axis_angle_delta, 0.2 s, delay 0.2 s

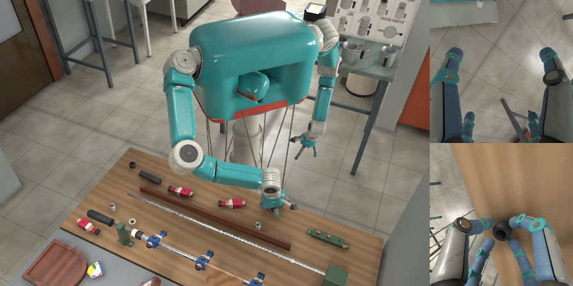R 376 -45 843, -15 25 -96, -27 -94 -21, 34, tips 0 -24 123, 24 0 123, 0 24 123, -24 0 123. L -69 358 588, -33 -1 -94, -74 -61 27, 126, tips 0 73 123, 73 0 123, 0 -73 123, -73 0 123. Base. Camera 1123 -531 2032, -67 23 -70, 34 94 -1

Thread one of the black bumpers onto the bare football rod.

right position: 0.0 0.1 -0.6; rotation: 0.04 -0.98 -0.19 0.1; gripper: 3.3; thumb: 0.0 0.2 0.0; index: -0.2 0.0 0.0; middle: 0.0 -0.2 0.0; ring: 0.2 0.0 0.0
left position: 0.0 0.0 0.0
base: 0.0 0.0 0.0
